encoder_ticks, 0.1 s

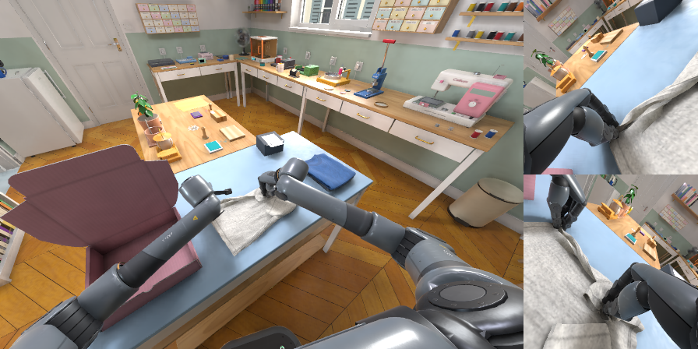R joints 24 46 -37 109 37 -59 24, 592 -158 22, 3 2 -100, 90 43 4, 0, tips 16 38 124, 24 50 125, 6 51 126, -13 48 121. L joints 33 28 -48 100 11 -81 62, 600 71 17, 0 1 -100, -100 -8 0, 0, tips 16 -39 124, 24 -53 126, 6 -51 126, -13 -47 121. Torso joints 579. Base. Head -14 43. Camera 129 -21 579, 71 -18 -68, -25 -97 0
2318,2575,1626,3285,2469,1374,2318,0,16,38,124,24,50,125,6,51,126,-13,48,121,2421,2364,1499,3182,2168,1129,2752,0,16,-39,124,24,-53,126,6,-51,126,-13,-47,121,579,0,0,2048,1885,2537

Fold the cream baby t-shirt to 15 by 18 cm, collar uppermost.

2319,2574,1625,3282,2469,1375,2317,0,19,63,115,23,36,119,6,42,121,-12,48,121,2420,2364,1497,3178,2167,1131,2752,0,20,-68,111,23,-36,118,6,-41,120,-12,-48,121,578,0,0,2048,1887,2536
